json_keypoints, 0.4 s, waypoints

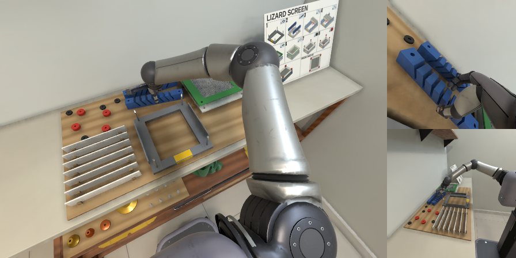R 635 -117 924, 0 0 -100, 98 -20 0, 43, tips 13 12 104, 20 67 105, 5 68 105, -8 34 56. Base. Head -27 56. Camera 115 -33 1415, 51 -25 -83, -45 -89 0
{"arm": {"points": [635.4, -117.2, 1044.5, 604.0, -111.2, 924.6, 665.9, -123.7, 924.4], "thumb": [12.7, 11.5, 104.2], "index": [19.8, 67.0, 104.9], "middle": [5.1, 67.5, 104.8], "ring": [-8.5, 33.7, 56.0]}, "base": [0.0, 0.0, 0.000], "head": [-0.464, 0.970]}

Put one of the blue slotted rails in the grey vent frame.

{"arm": {"points": [635.3, -117.2, 1044.4, 609.4, -112.3, 924.4, 660.7, -122.7, 924.4], "thumb": [12.7, 17.6, 104.3], "index": [19.8, 61.3, 104.9], "middle": [5.1, 61.8, 104.8], "ring": [-8.5, 33.7, 55.3]}, "base": [0.3, 0.5, 0.001]}
